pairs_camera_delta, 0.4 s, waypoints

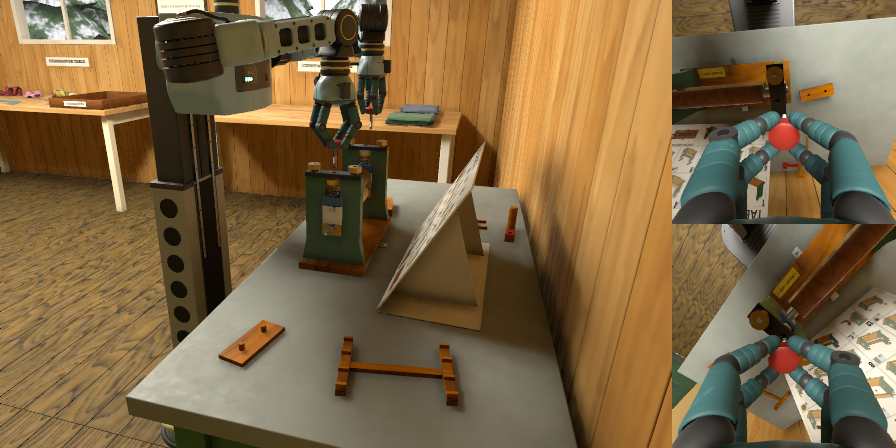R -2 -173 985, -1 93 36, 89 -15 42, 6, tips 19 -11 130, 19 12 130, -19 13 131, -19 -13 130. L 94 -307 1249, 0 93 36, 36 -34 87, 8, tips 19 12 130, 19 -12 130, -19 -12 130, -19 13 130. Base. Camera 481, 1 -93 -36

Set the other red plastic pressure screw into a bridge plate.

R: position x=+0 y=+1 z=+1 rotation rx=-0.1 ry=+0.0 rz=-0.1 grip=-6 thumb thumb_x=-1 thumb_y=+8 thumb_z=-3 index index_x=+1 index_y=-12 index_z=-6 middle middle_x=+1 middle_y=-16 middle_z=-7 ring ring_x=+1 ring_y=+14 ring_z=-6 | L: position x=-14 y=+34 z=+7 rotation rx=-0.1 ry=+2.7 rz=+1.9 grip=-8 thumb thumb_x=-1 thumb_y=-8 thumb_z=-3 index index_x=+1 index_y=+14 index_z=-6 middle middle_x=+1 middle_y=+15 middle_z=-7 ring ring_x=+1 ring_y=-14 ring_z=-6 | base forward=+0 left=+0 turn_left=+0.0
